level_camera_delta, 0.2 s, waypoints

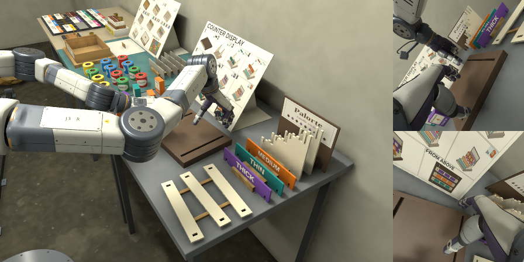R 50 596 859, -27 96 -11, 89 29 35, 96, tips 15 -12 123, 24 105 124, 6 106 125, -10 40 66, -21 39 60. L -117 596 842, 35 89 29, -92 38 -5, 76, tips 15 -1 124, 24 -92 125, 6 -92 125, -10 -40 66, -21 -39 59. Base. Camera 664, 0 59 81, 100 0 0

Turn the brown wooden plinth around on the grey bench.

R501511499t500500500i499500500m500500500r500500500l501500500 L501512499499501500499t500500500i500500500m500500500r500500500l500500500 B500500500
